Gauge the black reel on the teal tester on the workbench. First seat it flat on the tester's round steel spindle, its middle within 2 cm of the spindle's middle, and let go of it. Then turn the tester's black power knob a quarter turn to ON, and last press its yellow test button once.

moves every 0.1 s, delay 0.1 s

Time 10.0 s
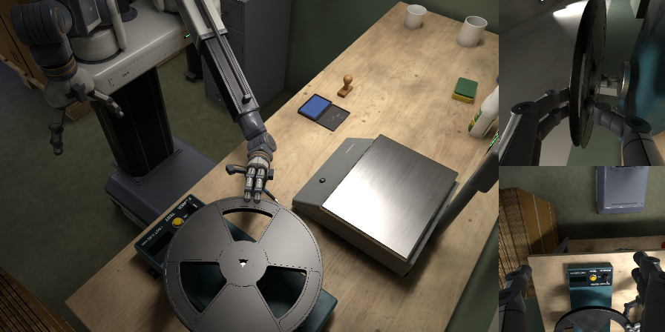C552 R411648392500600501562500578126t500425646i512574647m488574647e405597415 L499691372489475404496597475010t500510643i512483647m488483648e495693451

L500515501500500500500
L500515501502500499500
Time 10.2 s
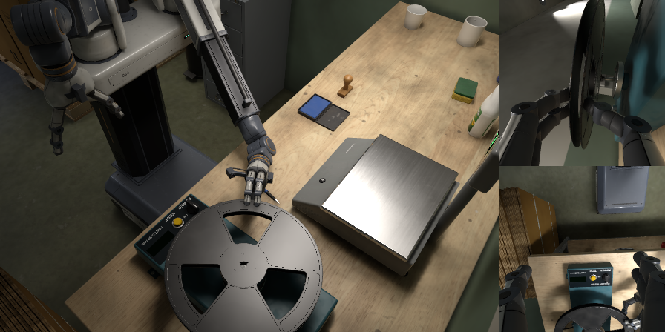C552 R411648392500600501562500578126t500425646i512574647m488574647e405597415 L499695372489474404496597475010t500510643i512483647m488483648e495696451

L500514501506500499500
L500512501510500499500
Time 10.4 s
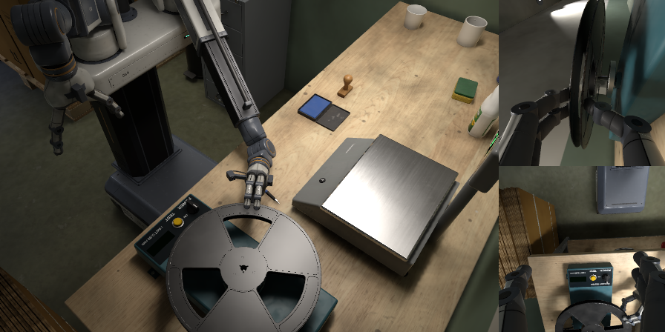C552 R411648392500600501562500578126t500425646i512574647m488574647e405597415 L499698372489477403497597477010t500510643i512483647m488483648e496699451

L500508502514500499500
L499505501516500498500
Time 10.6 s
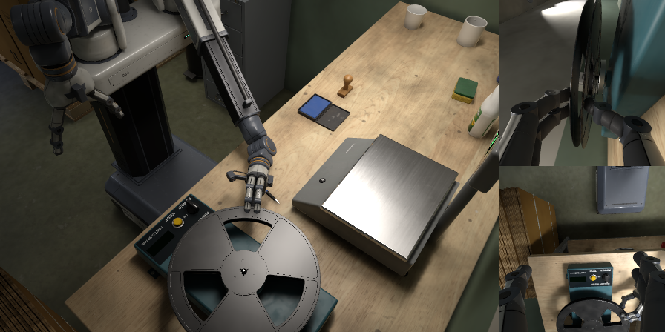C552 R411648392500600501562500578126t500425646i512574647m488574647e405597415 L499701372489486402498599486010t500511643i512483647m488484647e496698452

L499503500516500498500
L500501500516500498500t500484494m500524487
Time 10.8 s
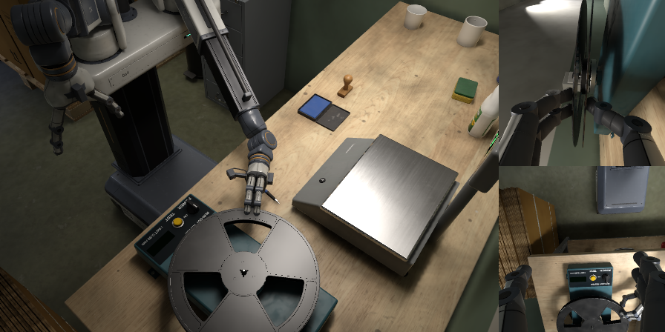C552 R411648393500600501562500578126t500425646i512574647m488574647e405597415 L499703372488498401499600498010t500512644i512485646m488485646e496693453

L500499500514500498500
L500498500511500499500t500481492i500521489m500521488
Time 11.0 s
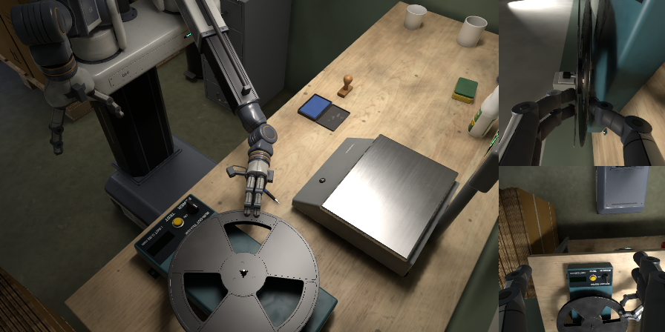C552 R411648393500600501562500578126t500425646i512574647m488574647e405597415 L499703373488509401501600509011t500514645i512486645m488486646e495688453

L499499500506500500500
L500499500502500500500
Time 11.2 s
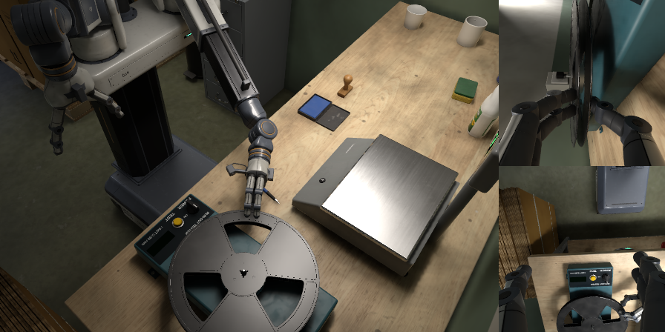C552 R411648393500600501562500578126t500425646i512574647m488574647e405597415 L499703372488516402501599516011t500515646i512487645m488487645e495683453

hold
hold
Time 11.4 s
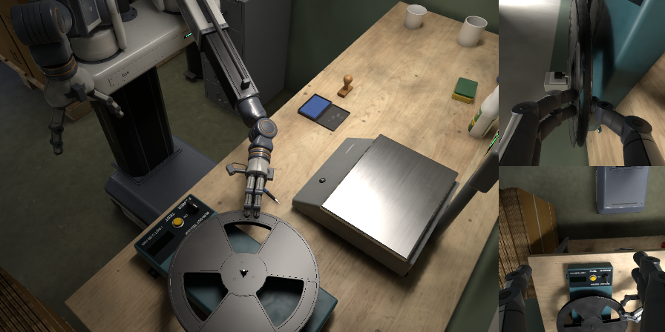C552 R411648393500600501562500578126t500425646i512574647m488574647e405597415 L499703372488517402501599517011t500515646i512487645m488487645e495682453

R504502500t500508500i500492500m500492500 L500499501501500500500t500489496i500510496m500510496
R510507499t500512500i500488500m500488500 L500499502t500499500i500501500m500500501
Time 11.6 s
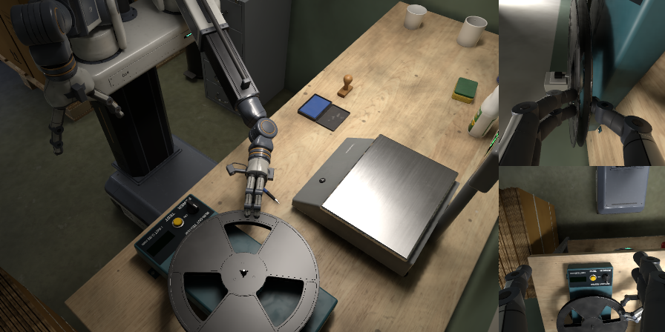C552 R411648393500600501562500578126t500425646i512573647m488573647e405597415 L499703372488517402501599517011t500515646i512487645m488487645e495682453

R519516497t500511500i500489500m500489500 L500499506t500501500i500499500m500499500
R527524496t500509499i500490499m500490499 L501499511t500503500i500498500m500498500
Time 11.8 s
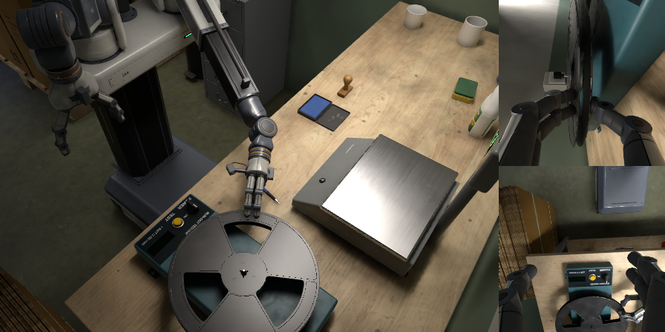C552 R414650392500600501563500578113t500434646i512564647m488564647e406598414 L499703373488518402501598518013t500516646i512485645m488485646e495682453

R536531494t500507500i500489500m500489500 L503497521502500500500t500504499i500497499m500497499
R541535493t500506500i500489500m500489500 L505494529505500499500t500499499i500501499m500502499
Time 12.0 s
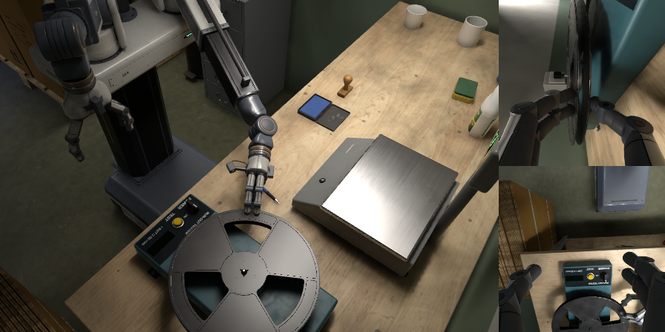C552 R420656391499600501562500578103t500439646i512559647m488559647e411601413 L499703375488518402501598518016t500517646i512484645m488484646e495682455

R544537492t500506500i500488500m500488500 L506485534509500499500t500508500i500492500m500492500
R544537492499500499500t500507500i500489500m500489500 L506477534513500498500t500516500i500483501m500483501
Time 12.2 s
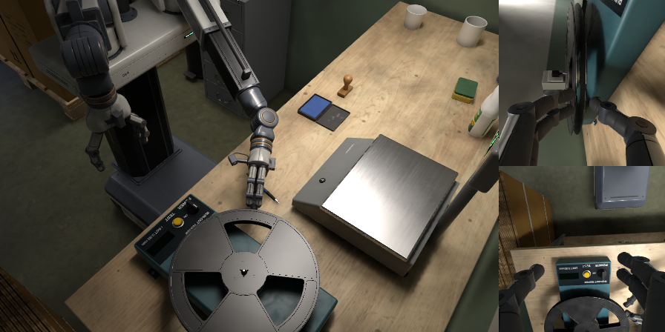C552 R428664389499600501562500578092t500443646i512552647m488552647e417607411 L500702381489522403502597522017t500518646i512483645m488484645e496679459

R543537492t500507500i500489500m500489500 L507470531515500498500t500524500i500474502m500474502
R543538493t500508500i500488500m500488500 L507467528515500498500t500523499i500477501m500476501
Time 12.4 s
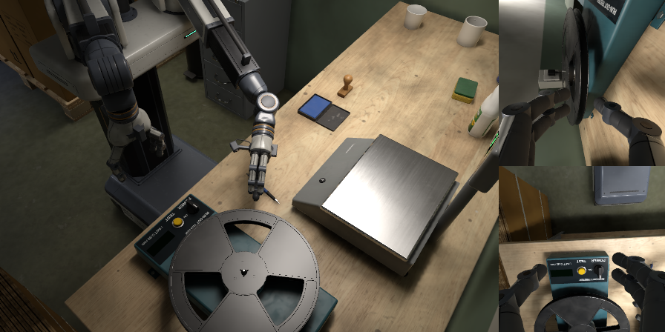C552 R437672387499600501563500578082t500447646i512545647m488545647e425613409 L502697388489532406503595532037t500528646i512474646m488474646e496672465

R542539493t500508500i500488500m500488500 L506467524513500499500m500485500
R541539493t500509500i500488500m500488500 L505471520511499499500
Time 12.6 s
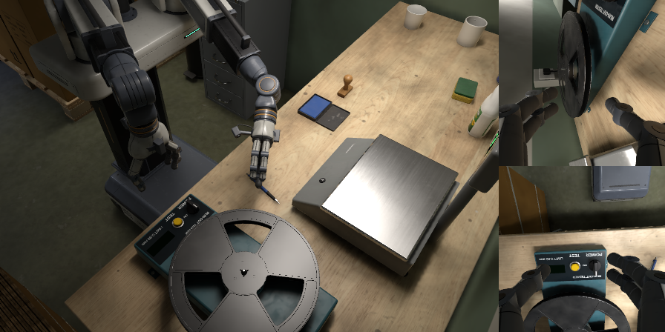C552 R446680386499600500562500578071t500451646i512539647m488539647e432619407 L503691393489541409504591541066t500542646i512459647m488459647e496661469

R535537493t500509500i500488500m500488500 L503478514508500499500
R528533495t500509500i500489500m500489500 L502485509505500499500
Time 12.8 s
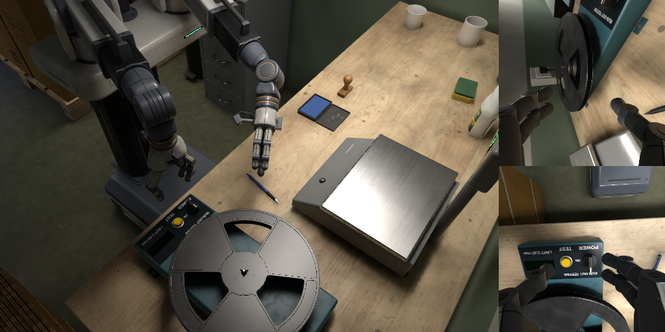C552 R455688384499600500562500578059t500456646i512532647m488532647e439626405 L504686397490548413505588547074t500546645i512455646m488455647e497653471

R517524497t500512500i500494500m500494500
R508515500t500512500i500495500m500495500
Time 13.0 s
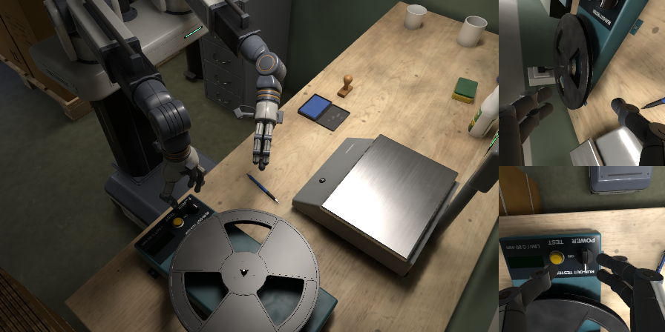C552 R460695383499600500562500578047t500462646i512525647m488525647e445632404 L505683399490550414505586550075t500547645i512455646m488455646e497649472

R502507501t500512500
Rt500503499i500496499m500496499
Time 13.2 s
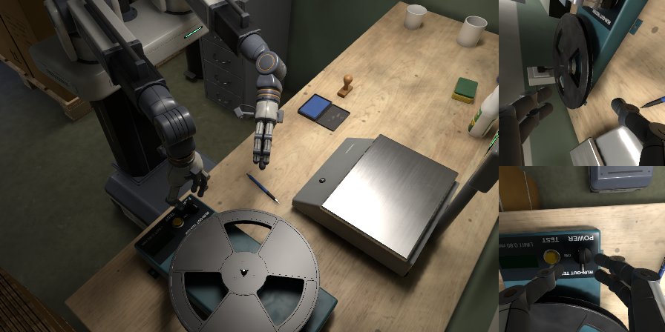C552 R461698383500600500562500578037t500469646i512523647m488523647e446635403 L505683399490550414505586550075t500547645i512455646m488455646e497648472

Rt500510496i500491497m500491497
Rt500503499i500498499m500498499
